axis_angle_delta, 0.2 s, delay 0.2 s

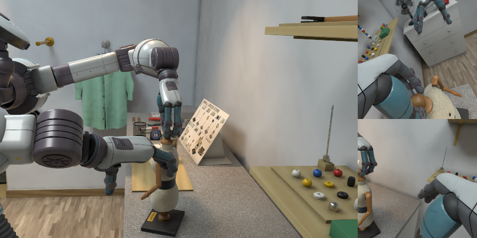R 679 -446 323, 9 52 -85, 88 35 31, 119, tips 21 -14 152, 30 130 154, 6 130 155. L 714 -110 342, 0 0 -100, -43 90 0, 27, tips 21 -33 154, 34 -81 154, 9 -80 155. Base. Camera 804 -1164 660, -5 97 -25, 100 7 5

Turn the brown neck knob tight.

right position: 0.0 -0.1 0.0; thumb: 0.0 0.0 0.0; index: 0.0 0.0 0.0; middle: 0.0 0.0 0.0
left position: -0.1 -0.1 -0.1; rotation: 0.00 0.00 1.00 36.3; gripper: 3.6; thumb: 0.1 0.4 -0.1; index: 0.0 -0.5 0.0; middle: 0.0 -0.6 0.0
base: 0.0 0.0 0.0
